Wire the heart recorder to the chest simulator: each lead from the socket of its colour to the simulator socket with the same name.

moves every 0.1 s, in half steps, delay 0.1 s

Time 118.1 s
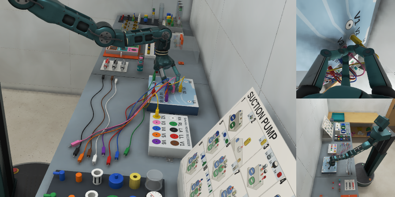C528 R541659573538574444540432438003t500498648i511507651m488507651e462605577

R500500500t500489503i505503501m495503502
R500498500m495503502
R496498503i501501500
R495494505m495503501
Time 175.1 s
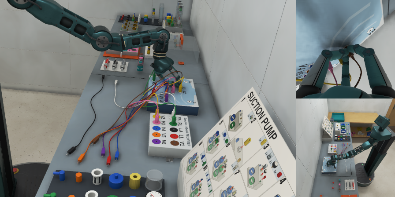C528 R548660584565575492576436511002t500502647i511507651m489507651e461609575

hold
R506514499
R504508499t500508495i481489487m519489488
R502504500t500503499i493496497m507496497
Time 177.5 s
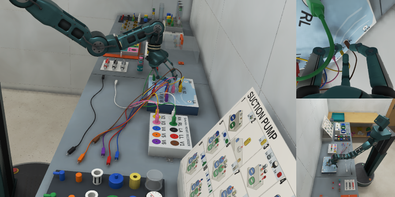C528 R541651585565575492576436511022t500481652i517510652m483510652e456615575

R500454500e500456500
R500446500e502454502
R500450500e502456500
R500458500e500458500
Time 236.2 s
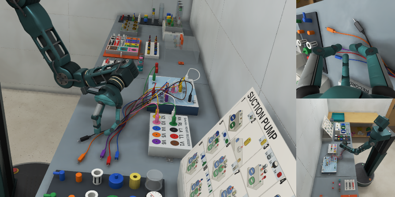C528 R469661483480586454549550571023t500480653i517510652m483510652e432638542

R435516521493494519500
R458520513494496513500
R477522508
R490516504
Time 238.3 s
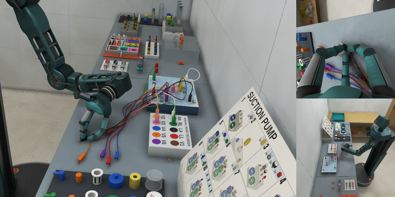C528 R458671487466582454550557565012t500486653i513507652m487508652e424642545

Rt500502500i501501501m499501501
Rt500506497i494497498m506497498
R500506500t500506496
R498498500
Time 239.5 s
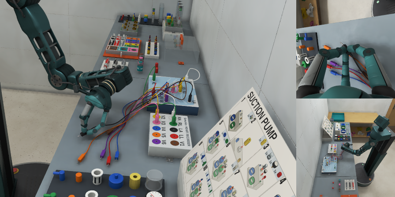C528 R458665487466582455549557566006t500494650i512507651m488507651e425642545

R500498500t500504498i485493491m515493491
R508488501500498498500i484492490m516493491
R518476501501496494500t500504498i483492489m517492490
R531466503506494487500t500505498i481492488m518492489
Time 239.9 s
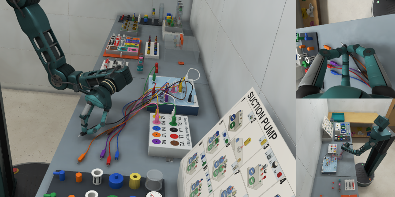C528 R458664487466582454549557566005t500495650i511507651m488507651e426642545

R543462505509492480500t500505497i480491487m519491488
R558462505508490472500t500505497i479491486m521491487
R570462507507488466500t500506497i478490486m522491486
R574464508506492464500t500506497i477490485m523490485
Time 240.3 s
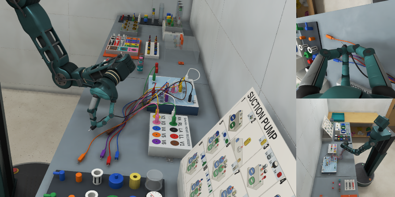C528 R468656488481588457553546571004t500496649i511506651m488507651e430639544

R574470506504494463500i476490483m524490484
R570476505508494462500t500507496i475489482m525489483
R566480505512494464500i474489481m526489482
R560484504514496463500t500508495i473489480m527489481
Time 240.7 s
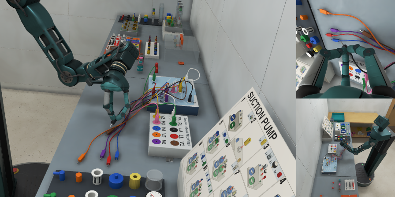C528 R484650489507592461559528576003t500496649i511506651m489507651e436636542

R555488503516496465500t500507496i473489480m527489481
R549490502519498466500i473489480m527489481
R547490502521500466500i473489481m527489481
R545492503523502468500i473490480m527489480
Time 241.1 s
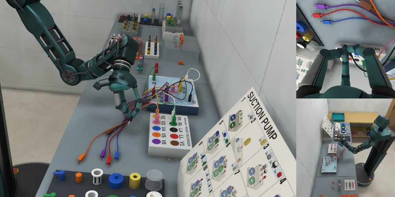C528 R497647491532591472561503579003t500497649i511506651m489507650e439633539

R545494503523502470500t500506497i472490480m528489480
R547498502528504473500i473490480m527490481
R551498504531506477500i473490481m527490482
R549498502533506480500t500505497i473490480m527490481
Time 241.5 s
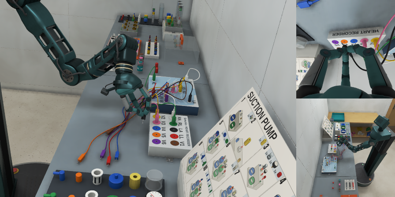C528 R508646492551585487560475576003t500497649i511506651m489507650e440631534

R545500501534504484500i472490480m527490481
R538502500537504490500t500504498i472490480m528490481
R537502502537506492500i472490480m528490481
R539504502536510494500i472490480m527491481
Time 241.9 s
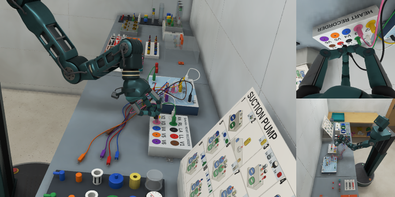C528 R518646492560579506559451564003t500497649i511506651m489507650e444625527

R541506503530516499500t500504498i472490480m527491481
R537508504525524504500i472491480m528491481
R533510505519528507500t500503498i472491479m528491480
R533514505515524504500i472491479m528491480
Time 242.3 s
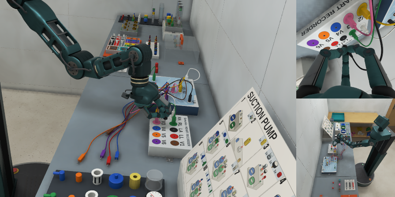C528 R526647493563576517565437543003t500496649i511506651m489507650e449617522

R533518505510516498500i471491479m528491480
R527524504506508497500i471491480m528491481
R521524505t500503499i471491480m528491481
R511516502i471491479m528491480
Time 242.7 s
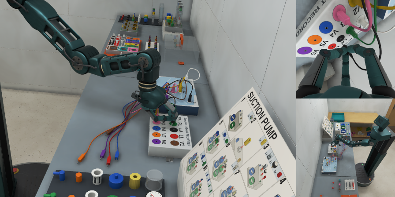C528 R533651494564575515570435529003t500496649i511506650m489506650e452612522

Ri471491479m528491480
Ri471491479m528491480
Ri471491479m528492480
R500500500i471491479m529492480
R500504500502500498500i471491479m529492480
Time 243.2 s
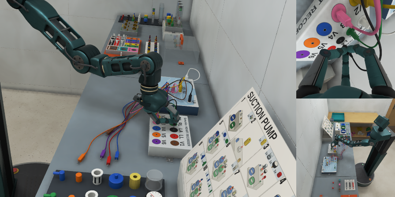C528 R535653494564575515570434529003t500496650i511506650m489506650e453611522

R500508500503500495500i471491479m529492480
R500508500i470491479m529492480
R500508500i471491479m529492480
R500508502i471491479m529492480
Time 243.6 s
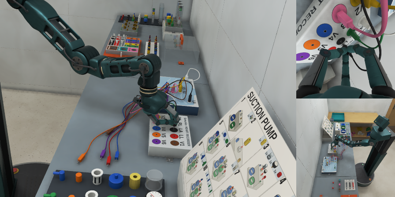C528 R535654494566573516568433528003t500496650i511506650m489506650e452612522

R500508502i471491479m529492480
R500508500i471491479m529492480
R500508500i471491479m529492480
R500506500i471491479m529492480
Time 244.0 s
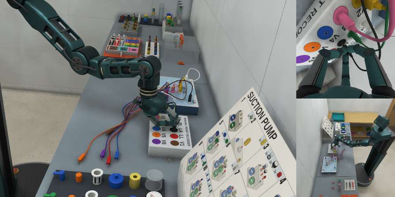C528 R535656495566573516568433528003t500496650i511506650m489506650e452613522

Ri471491479m529492480
R500504500500500500500i471491479m529492480
Ri471491479m529492480
Ri471491479m529492480
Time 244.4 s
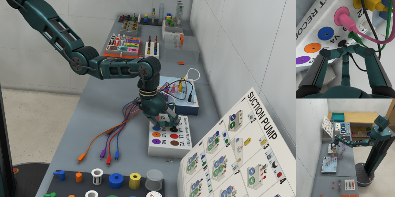C528 R535656495566573516568432528003t500496649i511506650m489506650e452613522

R500508500i471491479m529492480
R500512500i471491479m529492480
R502514500i471491479m529492480
R502514500t500502499i471491479m529492480
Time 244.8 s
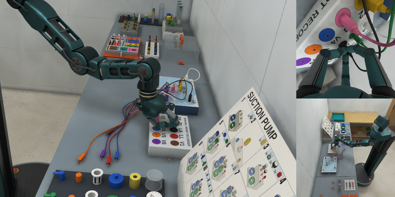C528 R535657495566573516568432528003t500496649i511506650m489506650e452613522

R502518502i471491479m529492480
R502522502i471491479m529492480
R504524501i471491479m529492480
R504520499i471491479m529492480
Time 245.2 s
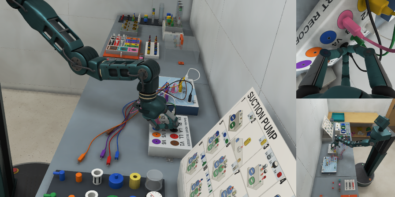C528 R535659495567573516567432528003t500496649i511506650m489506650e451613522

Ri470491479m529492480
R504520499i470491479m529492480
Ri470491479m529492480
Ri470491479m529493480
Rt500513491i478487484m522487485
R502516500
R502508500t500510494i483490489m517490490
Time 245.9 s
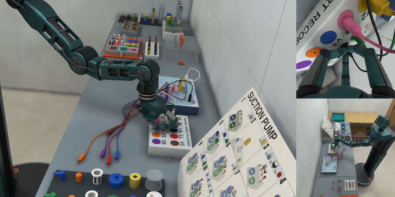C528 R535659495567573516567432529003t500497648i511507650m489506650e452613522

R502502500t500502499i493496497m506496497
R500498500t500498501i499500500m500500499
R500498500t500497501i501500500m499500500
R502498500t500497500i501501499m499501499
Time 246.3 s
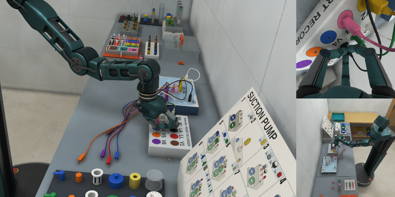C528 R535659495566573516568432528005t500497649i513507651m487507651e451614522

Rt500497500i501501499m499501499
R500496500t500497500i502501499m498501499
R496494499m498501500
R491492497t500498500
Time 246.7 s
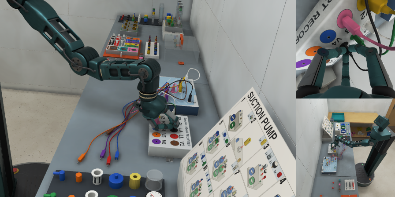C528 R535658495566573516568432528011t500493649i515508650m486508650e451613522

R485490494498498502500t500492502i501501501m499501501
R481488493495494505500t500491503i501501502m499501502
R478488491489490508500t500492503
R476490492486488512500t500495502
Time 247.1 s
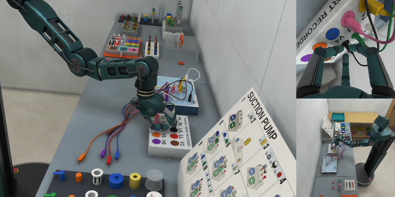C528 R531656493564575516569435532019t500485651i516509651m484509651e450615522

R474490488480484515500m500500501
R471490485477480518500
R469494483477480520500
R469496483477480520500
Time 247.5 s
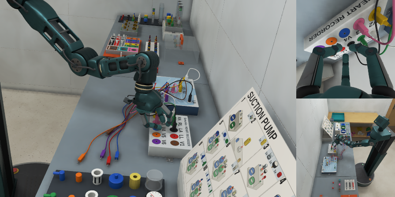C528 R525654490553584511570449550021t500481652i516509652m483510652e451615523

R469496483477480520500
R469498483475480520500
R471500483475480520500
R471502483477480520500
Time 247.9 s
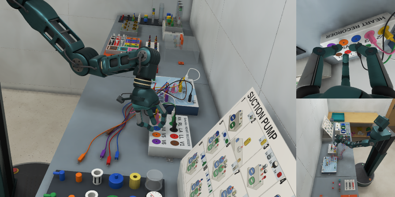C528 R518654486539592502568470567021t500481652i516509652m484509652e451615525

R470502481477480520500
R470502481475480520500
R471504483475480518500
R471506485477480518500
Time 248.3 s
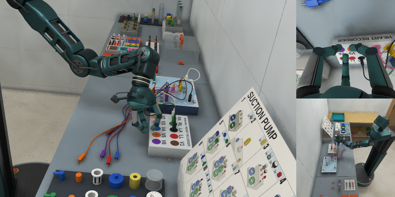C528 R511654482525596491559492580021t500481652i516509652m484509652e451618527

R469506483477480520500
R471506483475480520500
R471508483475480520500
R471508483477480518500
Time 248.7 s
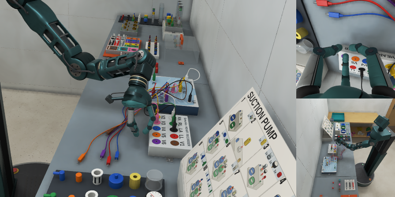C528 R504656477513596477546515588021t500481652i516509652m484509652e448623531

R468510481477480518500
R468512481475480520500
R471514483475478520500
R471516485477478520500
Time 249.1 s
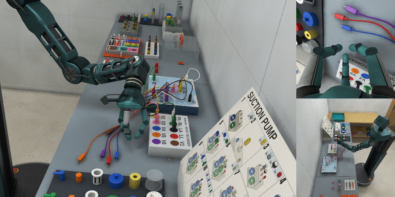C528 R497658473504592461529536589021t500481652i516509652m484509652e442629535

R471518483477480518500
R471518483477482518500
R475520486480484515500
R480520489484486513500
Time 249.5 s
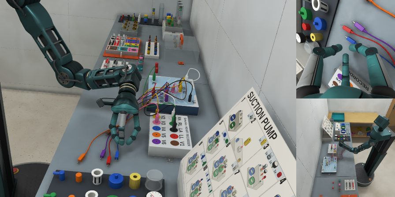C528 R491661469499585447510553584021t500481652i516509652m484509652e435636538

R482522489489492508500
R486522490
R491516495
hold
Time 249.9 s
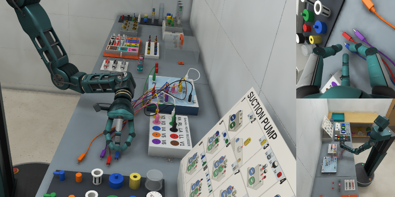C528 R488666467498581441503559581021t500481652i516509652m484509652e430639540

hold
hold
R502510500
R502520498500498500500
R502522498
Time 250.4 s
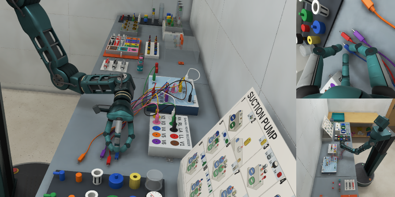C528 R488667467498581442503559581021t500481652i516509652m484509652e429639540

R500520500t500503500i499499500m502499500
R500516500t500505500i497498500m504498500
R500514500t500505500m504498500
Rt500505500i497498500m504498500
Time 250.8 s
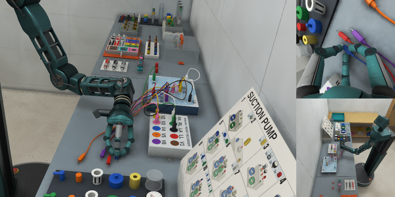C528 R488671466498581441502559581015t500485652i514508652m487508652e429639540

R500510500t500505500i502501501m499501501
Rt500505500
R500512500t500505500m498501500
Rt500503498i497498499m504498498
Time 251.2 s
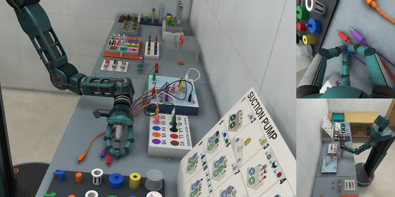C528 R488671466498581441502559581010t500490653i514508651m488507652e429639540

Rt500505496i493496497m508495496
R500506500t500505497i494497498m507496497
R500498500
R500486500t500505498i493496497m507496497
R498476500i492495496m509495496
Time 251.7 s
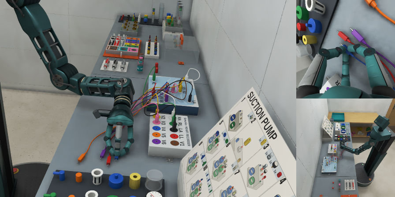C528 R488671466498581441502559581008t500492651i513508652m488507652e429639540

R498468500t500503498i490495494m511494494
R500470500t500503498i489494494m512494493
R502480500t500504498i488494493m513494493
Ri486494492m514493492
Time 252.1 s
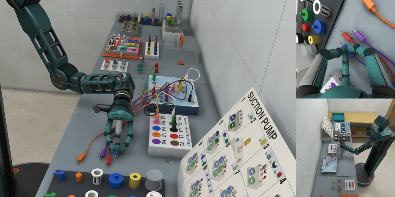C528 R488665466498581441502559581005t500495650i513507651m489506652e429639540

Rt500504498i485493492m515493491
Rt500504498i484493491m516492490
R500498502t500505497i483492490m518492489
R503490504502502498500i482492489m519492489
